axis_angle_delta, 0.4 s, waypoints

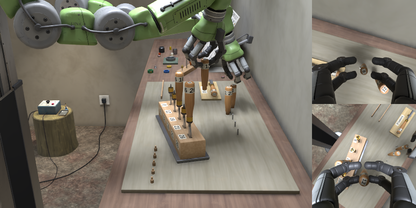R 528 59 235, -20 27 -94, 81 59 0, 4, tips 18 -12 128, 18 8 126, -18 17 130, -18 -17 130. L 677 258 118, 33 9 -94, 26 -97 0, 31, tips 18 24 130, 18 -23 131, -18 -24 130, -18 24 130. Base. Camera 472 -993 535, -7 92 -38, 100 6 -3

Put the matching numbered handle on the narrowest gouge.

right position: -6.3 2.8 -0.1; gripper: 0.4; thumb: 0.0 0.0 0.0; index: 0.0 0.0 0.0; middle: 0.0 -0.8 -0.4; ring: 0.0 0.8 -0.4
left position: -0.1 -0.1 -2.5; rotation: -0.01 -0.97 -0.23 0.1; thumb: 0.0 0.0 0.0; index: 0.0 0.0 0.0; middle: 0.0 0.0 0.0; ring: 0.0 0.0 0.0
base: 0.0 0.0 0.0
